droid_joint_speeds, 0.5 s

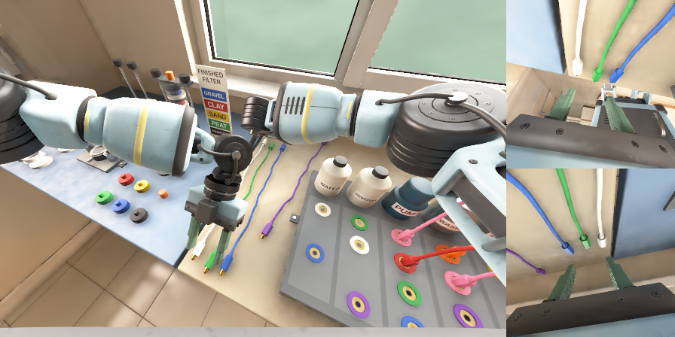R joints 131 4 -112 66 -120 73 -83, 723 -66 68, 62 -28 -73, 41 91 0, 56. L joints 138 17 -115 104 -46 91 52, 336 100 65, -62 27 -73, -40 -92 1, 56. Torso joints 297. Base. Head 0 48. Camera 226 0 436, 67 0 -74, 0 -100 0

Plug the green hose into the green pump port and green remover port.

[-0.07, -0.03, -0.03, -0.04, -0.04, -0.02, 0.06, 0.68, -0.07, -0.04, -0.04, -0.04, -0.05, -0.04, 0.01, 0.70, 0.000, 0.000, 0.000, 0.000, 0.00, 0.00]
